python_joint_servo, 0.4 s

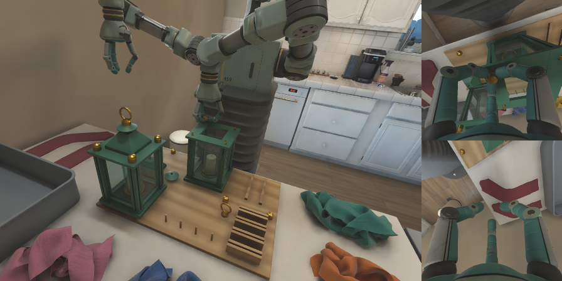R joints 144 66 -122 115 -107 122 -121, 370 -372 360, 0 0 -100, 55 -83 0, 34, tips 0 -25 146, 22 13 146, -22 13 146. L joints 117 0 -109 121 -94 72 -164, 307 -56 208, 0 0 -100, -24 97 0, 15, tips 0 16 132, 13 -7 132, -14 -8 132. Torso joints 392. Base. Camera 963 186 530, -83 -27 -50, -36 93 9
right.servo_j([2.520, 1.158, -2.137, 2.010, -1.860, 2.131, -2.110])
right.gripper.move(0.034)
right.move_thumb(0.000, -0.025, 0.146)
right.move_index(0.022, 0.013, 0.146)
right.move_middle(-0.022, 0.013, 0.146)
left.servo_j([2.039, -0.004, -1.902, 2.108, -1.645, 1.254, -2.857])
left.gripper.move(0.015)
left.move_thumb(0.000, 0.016, 0.132)
left.move_index(0.013, -0.007, 0.132)
left.move_middle(-0.014, -0.008, 0.132)
torso.move(0.392)
base.move(0.000, 0.000, 0.000)

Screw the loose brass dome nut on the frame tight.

right.servo_j([2.519, 1.157, -2.136, 2.010, -1.860, 2.130, -2.109])
right.gripper.move(0.035)
left.servo_j([2.040, -0.002, -1.900, 2.108, -1.642, 1.257, -2.875])
left.move_thumb(0.000, 0.017, 0.132)
left.move_index(0.014, -0.007, 0.132)
left.move_middle(-0.015, -0.008, 0.132)
